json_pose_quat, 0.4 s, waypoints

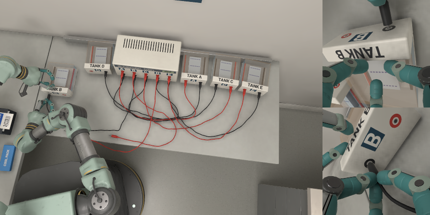R 557 54 47, 86 -31 -41, -39 13 -91, 3, tips 0 -7 144, 9 4 144, -10 5 144. L 636 11 89, -2 -37 -93, 7 93 -37, 25, tips 0 20 146, 17 -10 146, -18 -10 147. Base. Camera 99 -433 1242, 24 -5 -97, -22 -98 0
{"right": {"position": [0.557, 0.054, 0.047], "rotation": [0.312, -0.486, 0.684, -0.446], "gripper": 0.003, "thumb": [0.000, -0.007, 0.144], "index": [0.009, 0.004, 0.144], "middle": [-0.010, 0.005, 0.144]}, "left": {"position": [0.636, 0.011, 0.089], "rotation": [0.005, -0.036, -0.981, 0.190], "gripper": 0.025, "thumb": [0.000, 0.020, 0.146], "index": [0.017, -0.010, 0.146], "middle": [-0.018, -0.010, 0.147]}, "base": [0.000, 0.000, 0.000]}

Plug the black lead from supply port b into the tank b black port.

{"right": {"position": [0.567, 0.048, 0.047], "rotation": [0.311, -0.486, 0.684, -0.446], "gripper": 0.000, "thumb": [0.000, -0.001, 0.141], "index": [-0.001, 0.000, 0.139], "middle": [0.000, 0.000, 0.139]}, "left": {"position": [0.634, 0.011, 0.079], "rotation": [0.007, -0.037, -0.981, 0.190], "gripper": 0.034, "thumb": [0.000, 0.029, 0.149], "index": [0.024, -0.011, 0.148], "middle": [-0.017, -0.010, 0.146]}}
